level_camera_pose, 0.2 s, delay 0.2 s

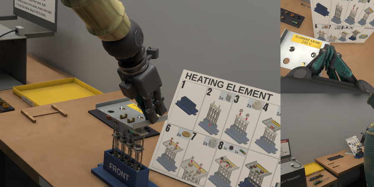R 74 419 1040, 39 84 38, 67 3 -74, 1. Camera 646, 3 34 94, 100 -9 0
R518605510539584538567503426001

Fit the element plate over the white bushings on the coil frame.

R518606510539584538567503426000
